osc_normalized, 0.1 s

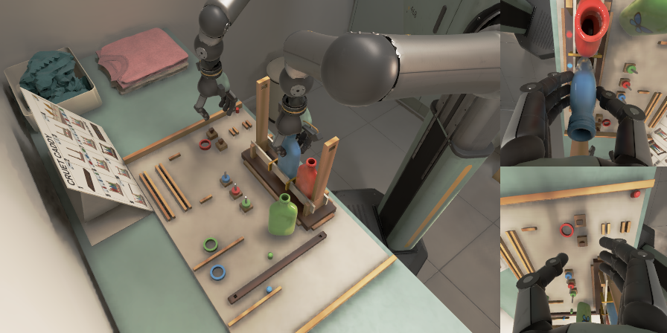R 629 -96 153, 1 1 -100, -86 -50 -1, 49, tips 0 -34 145, 23 32 147, 0 33 146, -23 33 146. L 425 92 185, -2 1 -100, 86 50 -2, 32, tips 0 25 144, 23 -23 146, 0 -25 147, -23 -24 146. Base. Camera 569 718 949, -3 -60 -80, -100 7 -1

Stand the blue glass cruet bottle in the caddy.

[0.000, 0.000, 0.000, 0.000, 0.000, 0.000, 0.21, 0.000, 0.000, 0.000, 0.000, 0.000, 0.000, 0.000, 0.000, 0.000, 0.000, 0.000, 0.000, 0.000, 0.001, -0.049, 0.000, 0.000, 0.000, 0.73, 0.000, 0.000, 0.000, 0.000, 0.000, 0.000, 0.000, 0.000, 0.000, 0.000, 0.000, 0.000, 0.000, 0.000, 0.000]
